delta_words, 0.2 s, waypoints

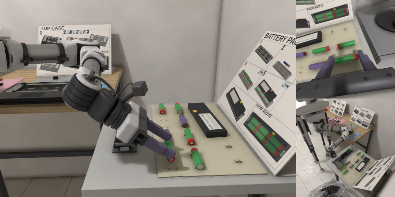R 38 292 471, 81 59 2, 2 0 -100, 64. Camera 340, -1 35 93, 100 2 0

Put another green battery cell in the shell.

R left 20 up 20 away 23 tipnear 1 tipleft 5 close 5
